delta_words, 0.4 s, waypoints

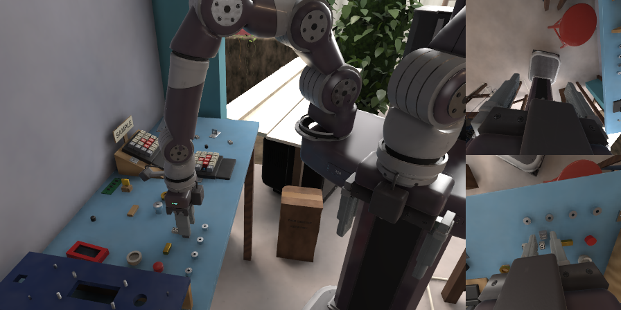R -117 547 561, 1 100 1, -15 1 -99, 28. L 199 336 305, 0 100 0, -72 0 69, 94. Base. Camera 585, -1 53 85, 100 1 0

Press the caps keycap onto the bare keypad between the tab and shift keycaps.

R down 9 tipaway 0 L right 1 tipaway 0 B500500500
